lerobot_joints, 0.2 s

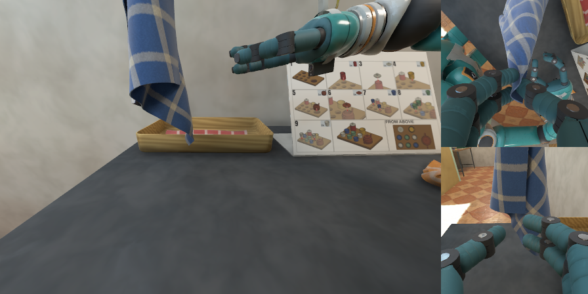R joints 65 69 -39 114 141 -42 25, 443 -34 1012, -5 98 -21, 100 5 1, 17, tips 0 -18 146, 12 17 147, -12 16 147. L joints 152 58 -96 74 -33 104 20, 447 95 1215, -23 -24 -94, 83 -56 -6, 0, tips 0 9 147, 12 -4 147, -12 -4 148. Torso joints 410. Base. Head 0 23. Camera 192 0 975, 92 0 -39, 0 -100 0
{"right_j1.pos": 65.4, "right_j2.pos": 68.6, "right_j3.pos": -38.6, "right_j4.pos": 114.3, "right_j5.pos": 141.1, "right_j6.pos": -42.3, "right_j7.pos": 25.0, "right_grip.pos": 14, "right_thumb_x.pos": 0.0, "right_thumb_y.pos": -18.0, "right_thumb_z.pos": 145.6, "right_index_x.pos": 11.5, "right_index_y.pos": 16.8, "right_index_z.pos": 147.0, "right_middle_x.pos": -11.5, "right_middle_y.pos": 15.9, "right_middle_z.pos": 147.1, "left_j1.pos": 152.3, "left_j2.pos": 58.5, "left_j3.pos": -95.7, "left_j4.pos": 73.7, "left_j5.pos": -33.5, "left_j6.pos": 103.7, "left_j7.pos": 20.1, "left_grip.pos": 0, "left_thumb_x.pos": 0.0, "left_thumb_y.pos": 8.8, "left_thumb_z.pos": 146.7, "left_index_x.pos": 11.5, "left_index_y.pos": -3.7, "left_index_z.pos": 147.2, "left_middle_x.pos": -11.5, "left_middle_y.pos": -4.1, "left_middle_z.pos": 147.9, "t1.pos": 410.1, "forward.pos": 0.0, "left.pos": 0.0, "turn_left.pos": 0.0, "pan.pos": 0.0, "tilt.pos": 22.9}

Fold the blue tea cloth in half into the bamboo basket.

{"right_j1.pos": 63.8, "right_j2.pos": 70.1, "right_j3.pos": -38.7, "right_j4.pos": 118.2, "right_j5.pos": 139.8, "right_j6.pos": -37.3, "right_j7.pos": 26.7, "right_grip.pos": 13, "right_thumb_x.pos": 0.0, "right_thumb_y.pos": -18.0, "right_thumb_z.pos": 145.5, "right_index_x.pos": 11.5, "right_index_y.pos": 16.9, "right_index_z.pos": 147.0, "right_middle_x.pos": -11.5, "right_middle_y.pos": 16.0, "right_middle_z.pos": 147.1, "left_j1.pos": 153.7, "left_j2.pos": 58.4, "left_j3.pos": -96.7, "left_j4.pos": 74.9, "left_j5.pos": -35.0, "left_j6.pos": 102.7, "left_j7.pos": 23.7, "left_grip.pos": 0, "left_thumb_x.pos": 0.0, "left_thumb_y.pos": -5.4, "left_thumb_z.pos": 140.1, "left_index_x.pos": 11.5, "left_index_y.pos": 6.3, "left_index_z.pos": 142.5, "left_middle_x.pos": -11.5, "left_middle_y.pos": 7.3, "left_middle_z.pos": 142.7, "t1.pos": 410.2, "forward.pos": 0.0, "left.pos": 0.2, "turn_left.pos": 0.0, "pan.pos": 0.0, "tilt.pos": 22.9}
